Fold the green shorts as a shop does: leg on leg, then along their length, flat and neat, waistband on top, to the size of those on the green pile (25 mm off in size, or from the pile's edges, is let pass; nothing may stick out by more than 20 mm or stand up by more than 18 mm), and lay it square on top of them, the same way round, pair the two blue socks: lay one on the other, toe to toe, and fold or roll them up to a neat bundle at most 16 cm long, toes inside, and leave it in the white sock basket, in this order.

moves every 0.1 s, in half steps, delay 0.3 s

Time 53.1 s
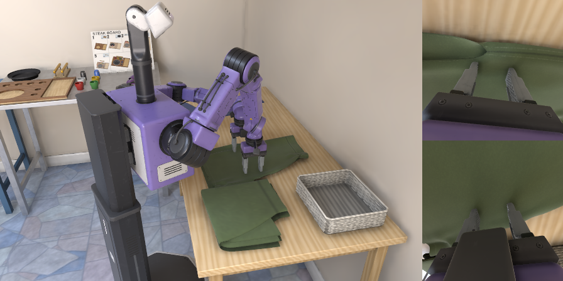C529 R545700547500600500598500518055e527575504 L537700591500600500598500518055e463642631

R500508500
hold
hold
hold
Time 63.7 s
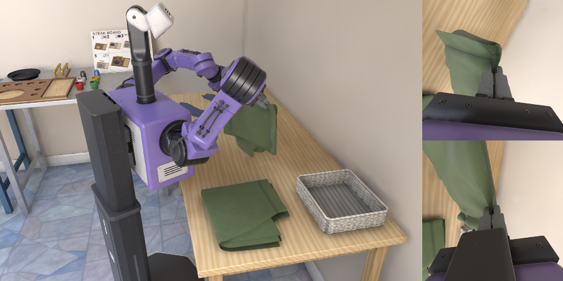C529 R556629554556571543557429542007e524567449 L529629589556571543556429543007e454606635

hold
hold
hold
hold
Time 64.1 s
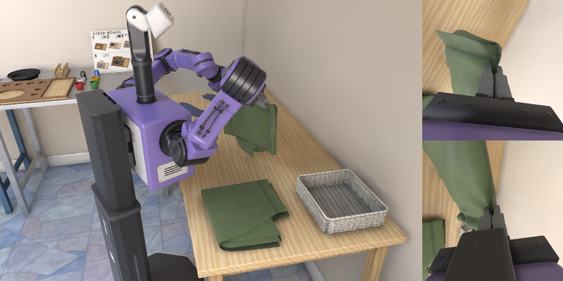C529 R556629554556571543557429542007e524567449 L529629589556571543556429543007e454606635

hold
hold
hold
R495484494500498497500e505506487 L493484496501500499500
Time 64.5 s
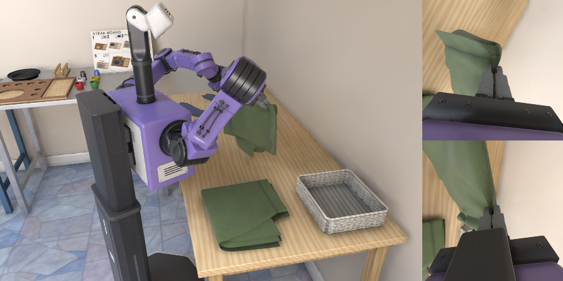C529 R556629554556571543557429542007e524567449 L529629589556571543556429543007e454606635

R486470491e511514476 L486468491503500497500
R479458487502498496500e515522469 L479454487504500496500
R478458485503498494500e514522471 L478454485506500495500
R483468488e511516479 L482466489
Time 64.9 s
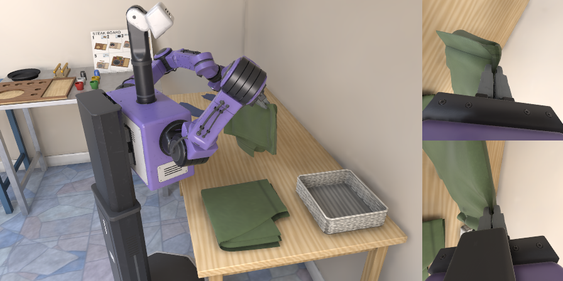C529 R556628553557570543556429543007e524567449 L529628589556571543556429543007e454606635

Re506508489
hold
hold
hold
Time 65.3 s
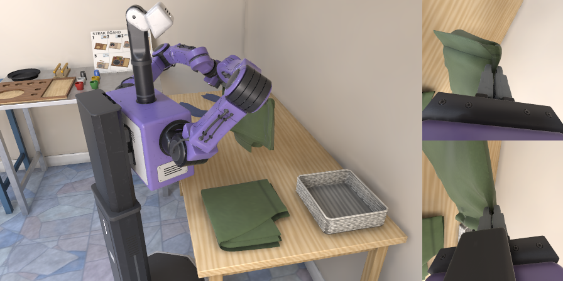C529 R552622551558568544554427542007e526570444 L525622586558568545554427541007e453600634

hold
hold
hold
R500498500
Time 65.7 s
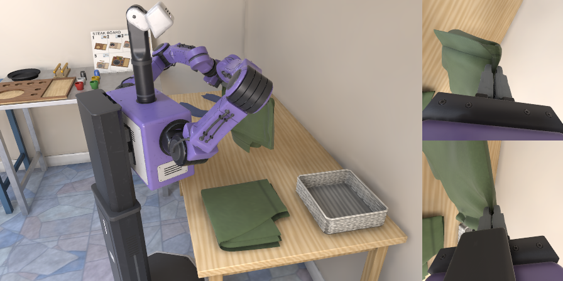C529 R552621551558568544554427542007e527571444 L525621586558568545554427541007e453600634

hold
hold
hold
L500498500
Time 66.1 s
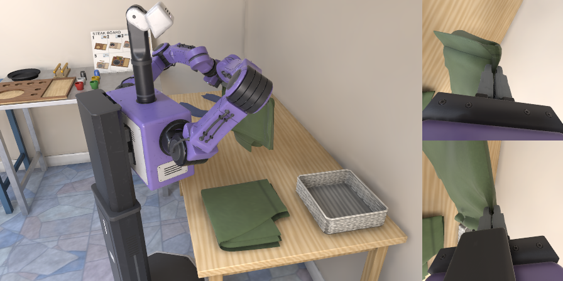C529 R552621551558568544554427542007e526571444 L525621586558568545554427541007e453600634

R501498499 L501498501
R503498500 L503498503 B498500500
R506498503 L506500503 B497500500
R506500503 L506500503 B496500500
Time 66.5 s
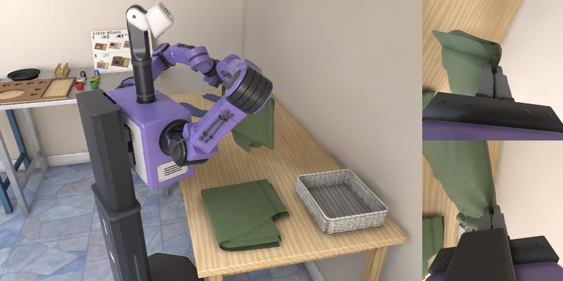C529 R552621551558568544554427542007e526571444 L525621586558568545554427541007e453600634

R507500504 L507498504 B496500500
R511500506 L510498507 B494500500
R512500508 L512498508 B493500500
R514498509 L514498509 B492500500
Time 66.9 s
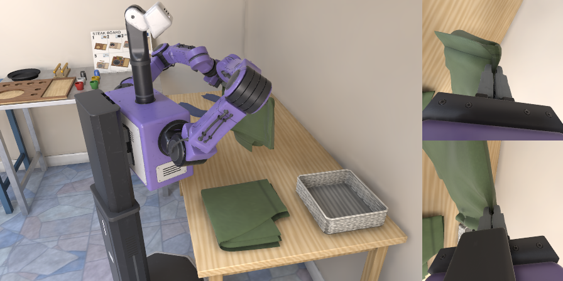C529 R552621551558568544554427542007e526571444 L525621586558568545554427541007e452600633

R514498509 L514498509 B492500500
R518498511 L517498512 B491500500
R519500512 L519500512 B490500500
R522498512 L521498513 B489500500
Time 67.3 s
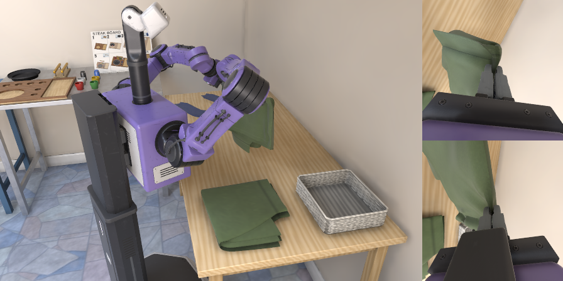C529 R552621551558568544554427542007e525571444 L525621586558568545554427541007e450601632

R521498513 L521498513 B489500500
R524498514 L522498515 B488500500
R526498517 L526500517 B487500500
R528500518 L528500518 B486500500
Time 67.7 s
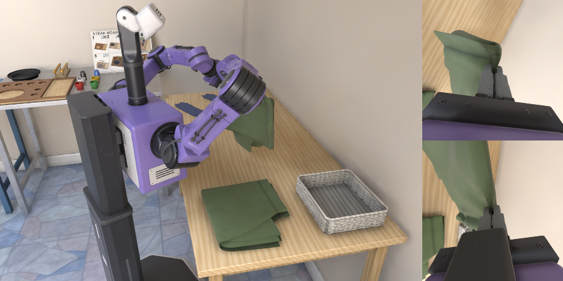C529 R552621551558569544554427542007e522571443 L525621586558568545554427541007e448602630

R528498518 L528498518 B485500500
R529498519e515506519 L529498519 B485500500
R530498518e516508520 L529498519 B484500500
R532498520e516508520 L532498520 B484500500
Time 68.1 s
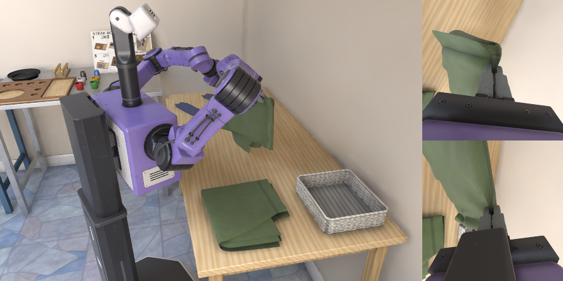C529 R552621551558569544554427542007e520571443 L525621586558568545554427541007e444603627

R535500520 L533498521 B483500500
R533498521 L533498521 B483500500
R533500521 L535498522 B483500500
R535498522 L535498522 B482500500
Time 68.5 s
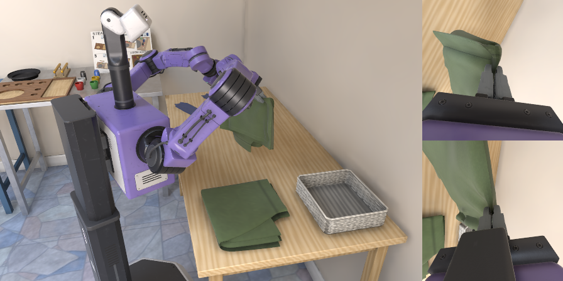C529 R552621551558569544554427542007e517572443 L525621586558568545554427541007e440604623

R537500523 L535500522 B482500500
R537498523 L535500522 B481500500
R536498521 L535498522 B482500500
R537498523 L536498524 B481500500
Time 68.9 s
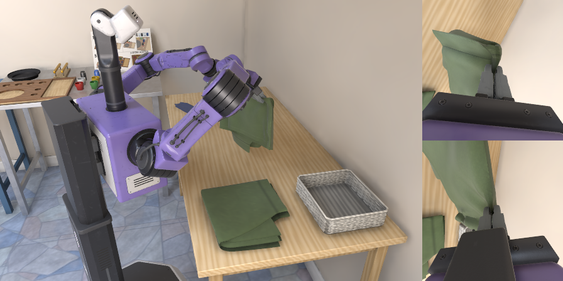C529 R552621551558569544554427542007e513572443 L525621586558568545554427541007e436606619

R537498523e516512526 L537498525 B481500500
R537498525e517512528 L539498524 B481500500
R536498524e517512528 L537498523 B481500500
R537498523e515510527 L537498523 B481500500
